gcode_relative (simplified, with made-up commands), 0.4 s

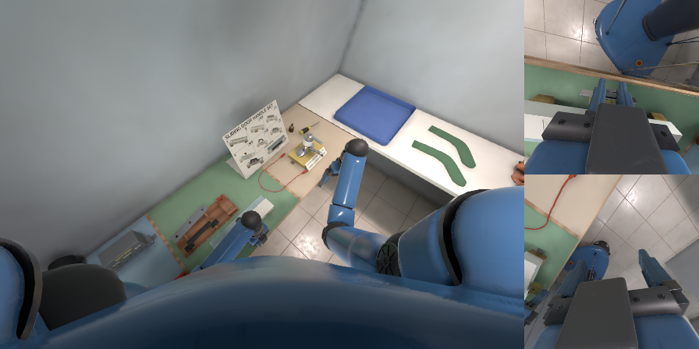R 468 -387 968, 0 0 -100, 0 -100 0, 94. L 253 -15 823, -16 -13 -98, -66 75 1, 23. Base. Camera 98 -7 1684, 51 -5 -86, -10 -100 0

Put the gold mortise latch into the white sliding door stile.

T2 G91 G1 X4.9 Y4.1 Z0.0 A-0.4 B-0.2 C0.3 S13.6
